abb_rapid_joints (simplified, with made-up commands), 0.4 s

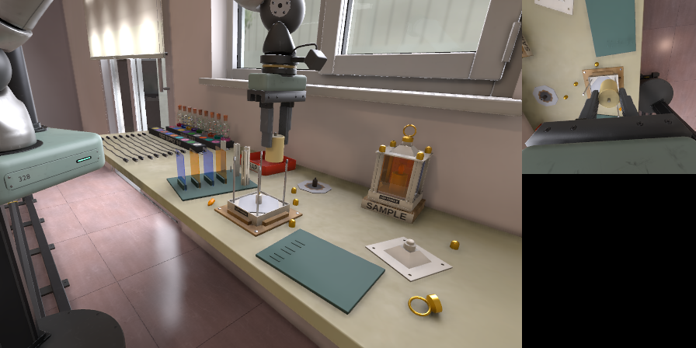R joints -23 38 -15 87 11 56 37, 605 131 936, 1 0 -100, -53 -85 0, 36. Torso joints 497. Base. Camera 715 -400 1052, -23 91 -33, 96 26 5
MoveAbsJ [-23.5,37.8,-15.2,87.0,11.0,56.2,37.1], v10, fine, tool0;
g_MoveTo 35.6;
Set_torso [497.5];
Set_base [0.0,0.0,0.0];

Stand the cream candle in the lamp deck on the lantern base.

MoveAbsJ [-29.4,34.7,-14.9,92.0,10.3,54.5,43.0], v200, fine, tool0;
g_MoveTo 32.9;
Set_base [-0.1,0.1,0.0];
